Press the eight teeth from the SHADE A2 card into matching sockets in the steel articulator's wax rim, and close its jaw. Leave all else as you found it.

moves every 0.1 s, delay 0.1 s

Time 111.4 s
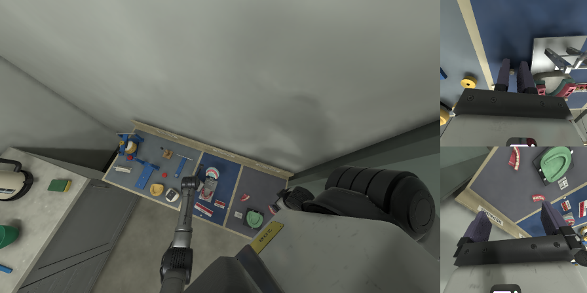C569 R574688252500600500424500435094e630612202 L468738279509599514584500446017e465657198

hold
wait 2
L500500500500500500483
hold
hold
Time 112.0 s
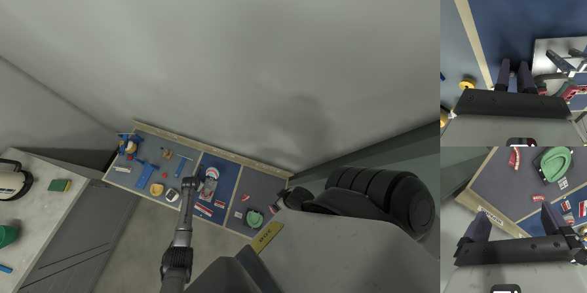C569 R574688252500600500424500435094e630612202 L468739279509599515584500446017e465656199

hold
hold
hold
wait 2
L500496500
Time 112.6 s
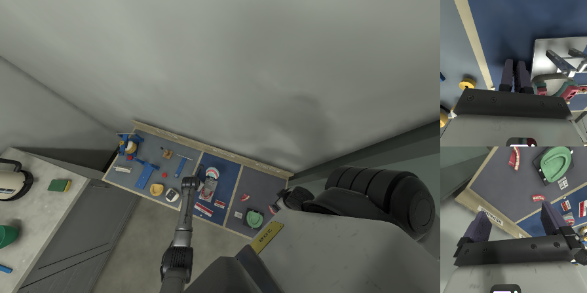C569 R574688252500600500424500435094e630612202 L468739279509599515584500446008e465656199

L500491500
L501482499
L504475497
L511472492
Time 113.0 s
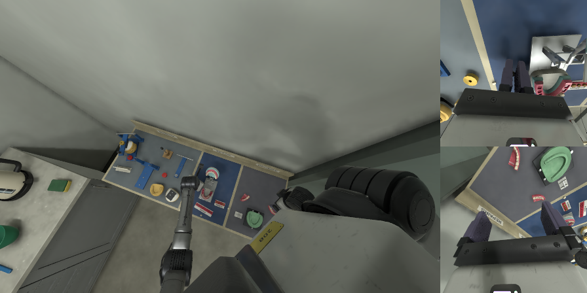C569 R574688252500600500424500435094e630612202 L468733279509599515584500446008e465657197

L518474486
L527481479
L534489475500501500500
L535498474
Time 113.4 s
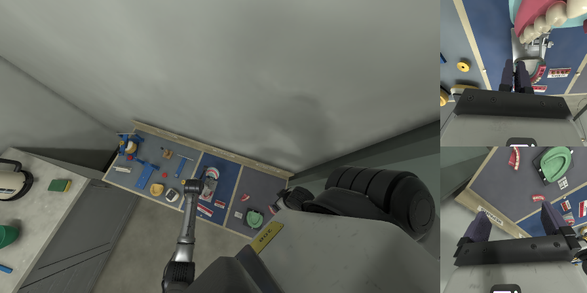C569 R574688253500600500424500435094e630612202 L476723272509599515584500446008e467659188

L530504478
L521506485
L513506491
L506503496e507501497
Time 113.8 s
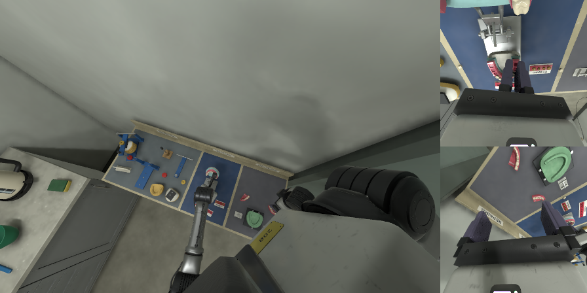C569 R574688252500600500424500435094e630612202 L488725264509599515584500446008e473660179

hold
hold
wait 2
L500501500
hold
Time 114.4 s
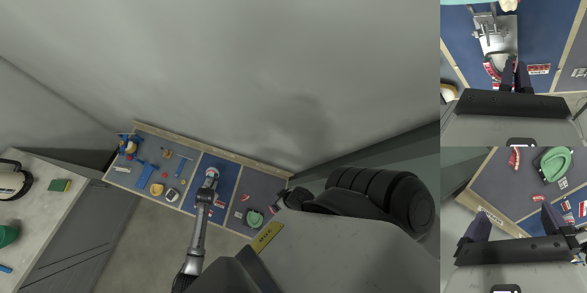C569 R574688252500600500424500435094e630612201 L489725264509599515584500446008e475660178

L500500500
hold
hold
L499502499
L499504499
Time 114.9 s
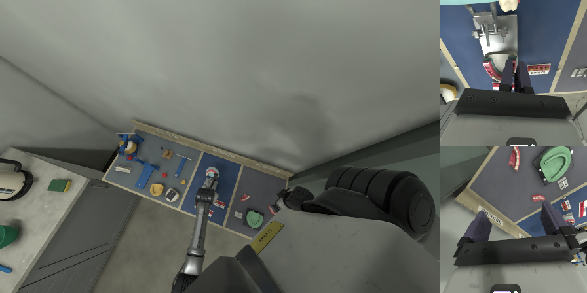C569 R574688252500600500424500435094e630612201 L489725264509599515584500446008e475660178

L499505499
L500505500
L500505500
L500504500
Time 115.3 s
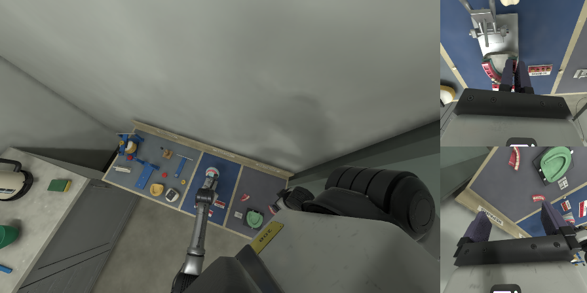C569 R574688252500600500424500435094e630612202 L488728263509599515584500446008e475660178

L500503500
L500503500
L500504500
L500504500
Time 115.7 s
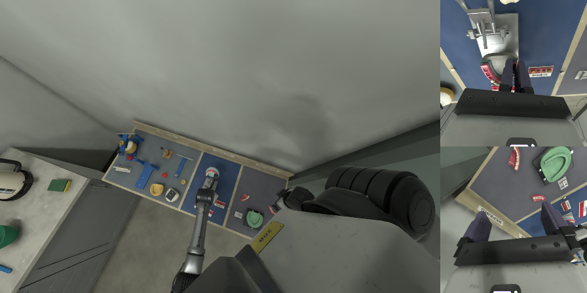C569 R574688252500600500424500435094e630612202 L488729263509599515584500446008e475660179

hold
hold
L500502500
L500500500500501500510
L500500500500501500509
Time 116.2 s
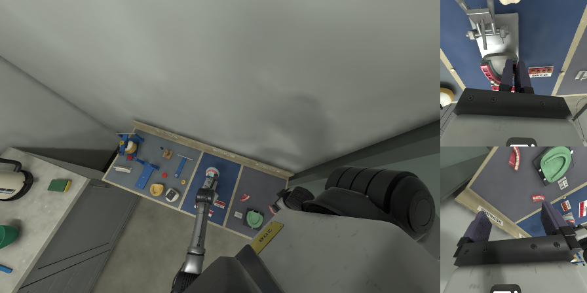C569 R574688252500600500424500435094e630612202 L488729263509599514584500446008e475660179

hold
hold
hold
hold
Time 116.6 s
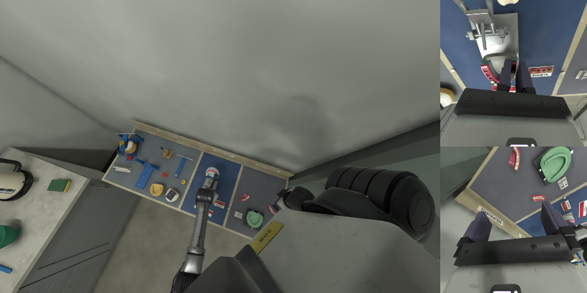C569 R574688252500600500424500435094e630612202 L488729263509599514583500445017e475660179

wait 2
L500496499
L499490498500501500500
L497484491500506500500
L495481483500513500500
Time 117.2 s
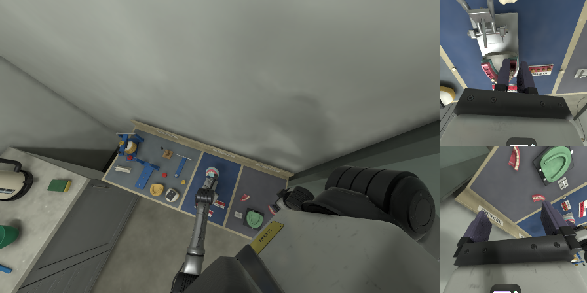C569 R574688252500600500424500435094e630612201 L488727263509599514583500444017e474660178

L490489471500522500500
L487501463500529500500
L483514455500535500500
L483521452500536500500
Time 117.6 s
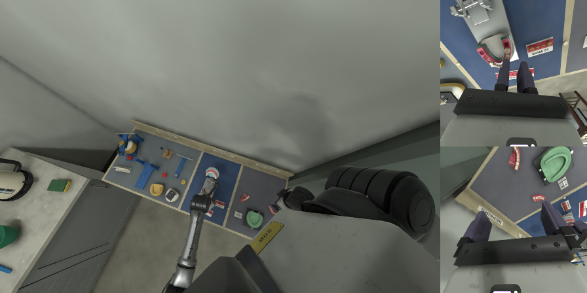C569 R574688252500600500424500435094e630612202 L485723252513599511564501423017e464659169

L484523457499532499500
L488521468499525499500
L492516481500516500500
L496510489500508500500
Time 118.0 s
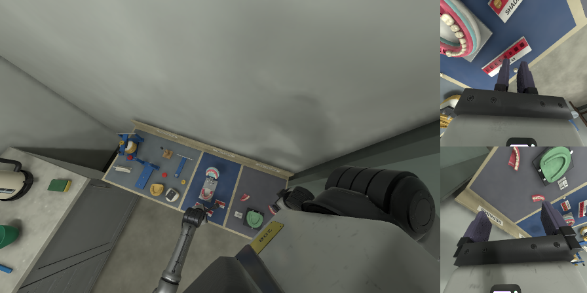C569 R574688252500600500424500435094e630612202 L478732235517599504523500403017e450655160

L498504495500503500500
hold
hold
hold
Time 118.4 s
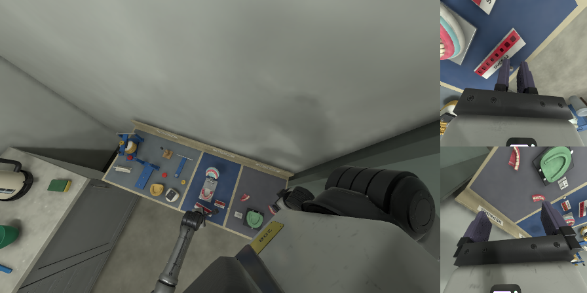C569 R574688252500600500424500435094e630612201 L477734232517599503515500401017e448654159

hold
L499502501500497500500
L498504502500495500500
L499508502
L499510501500498500500
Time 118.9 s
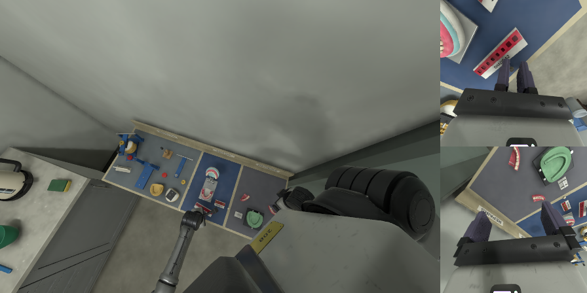C569 R574688252500600500424500435094e630612202 L477735232517599503520500402017e449654159

L500508501
L500505500
L500503500
hold
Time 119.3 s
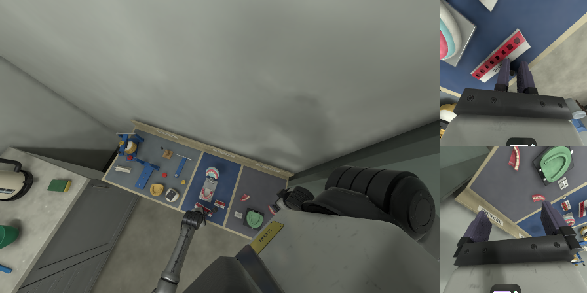C569 R574688252500600500424500435094e630612201 L477738232517599503521500402017e450655161

hold
L500500500500500500483
hold
hold
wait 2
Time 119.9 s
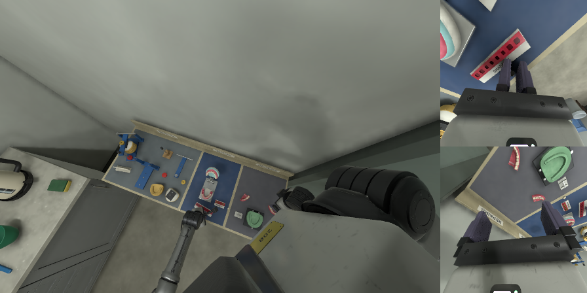C569 R574688252500600500424500435094e630612201 L477739232517598503521500402010e450655161

hold
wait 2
L502494506500496500500
L505488513500491500500
L510477525500482500500
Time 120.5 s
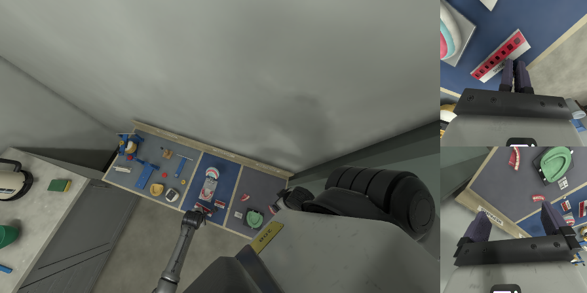C569 R574688252500600500424500435094e630612202 L477738233517598504523500403008e450655161

L515469535500473500500e528508509
L519467546500465500500
L521472552500460500500
L519486549500462500500
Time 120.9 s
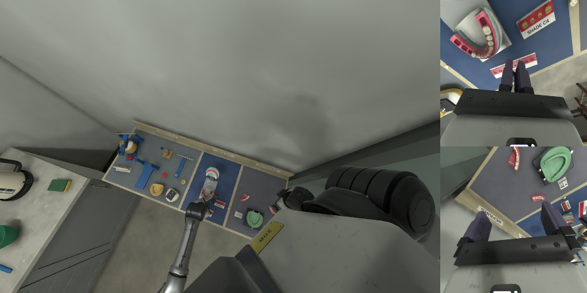C569 R574688252500600500424500435094e630612201 L482726247515598509556500417008e461658165

L515500540500468501500
L510508527500477501500
L506508517501486500500
L502505508501494500500
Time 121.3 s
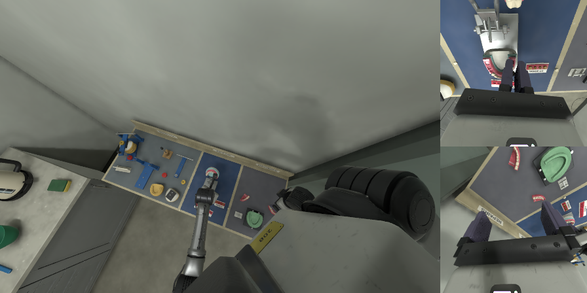C569 R574688253500600500424500435094e630612201 L489724264508599515588500452008e477660178

L500501502500498500500
hold
hold
hold
L501497497
